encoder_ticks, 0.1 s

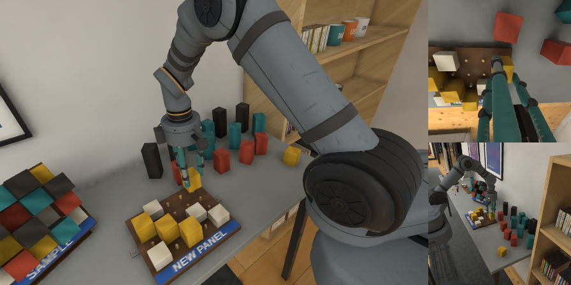R joints -61 58 42 96 -13 50 -53, 535 160 93, -1 0 -100, 68 -73 -1, 51. Torso joints 832. Base. Camera 89 398 557, 65 -49 -57, -63 -77 -5
1355,2703,2530,3136,1899,2613,1449,51,832,0,0,2048

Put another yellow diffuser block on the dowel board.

1348,2711,2534,3142,1903,2593,1456,32,832,0,0,2048
